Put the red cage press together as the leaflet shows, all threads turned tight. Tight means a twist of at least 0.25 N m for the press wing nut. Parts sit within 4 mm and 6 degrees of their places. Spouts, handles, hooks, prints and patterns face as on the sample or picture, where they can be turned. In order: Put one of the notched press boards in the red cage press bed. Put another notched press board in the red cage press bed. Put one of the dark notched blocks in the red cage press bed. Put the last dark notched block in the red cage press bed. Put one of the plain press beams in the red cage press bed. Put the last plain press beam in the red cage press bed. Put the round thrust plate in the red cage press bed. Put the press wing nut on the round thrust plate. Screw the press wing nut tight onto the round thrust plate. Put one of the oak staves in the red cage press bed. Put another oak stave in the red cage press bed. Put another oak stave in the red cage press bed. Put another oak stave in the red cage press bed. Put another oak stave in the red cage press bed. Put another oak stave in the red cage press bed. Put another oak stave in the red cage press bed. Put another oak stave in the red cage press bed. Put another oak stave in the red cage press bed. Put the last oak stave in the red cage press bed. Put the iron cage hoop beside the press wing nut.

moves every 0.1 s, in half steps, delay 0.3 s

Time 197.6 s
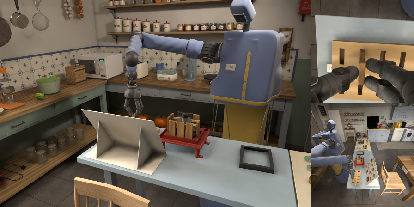C519 R460641608500600500591500458008t500483677i515514678m485514678e465525711

R503488500t500528485i500478490m500478489
R503472500t500528485i500478490m500478489e503490503
R513452498e505482504
R529428491e506476500
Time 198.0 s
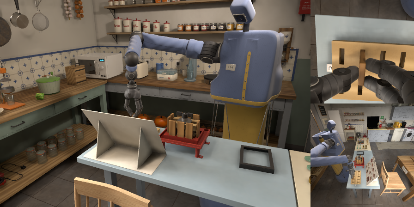C519 R460642608500600500591500458004t500485676i515512677m485512678e465525711

R557418480e503472487
R584420466e502458470
R603426456e501448456
R610432454e503446447
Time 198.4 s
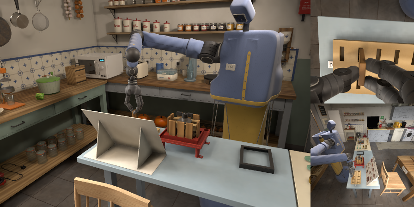C519 R462633607500600500591500459003t500486676i515512677m485512678e466521712

R613436454e504446443
R613438454500500497500e506444440
R613438454e509442437
R614438452e512440434
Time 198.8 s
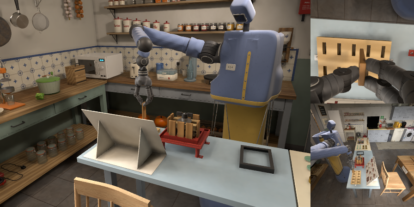C519 R481618599499600500591501458003t500486676i515512677m485512678e466511703

R614438452e517440430
R615438451501498496500e520440427
R613442447e523442423
R614448440498500496500e529442417
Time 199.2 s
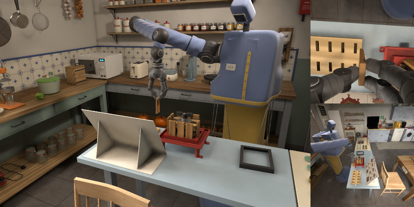C519 R503605589499600500591500458003t500486676i515512677m485512678e469497688

R611458431e532448407
R608468422e532454394
R603480412e536466384
R600490407e538476380
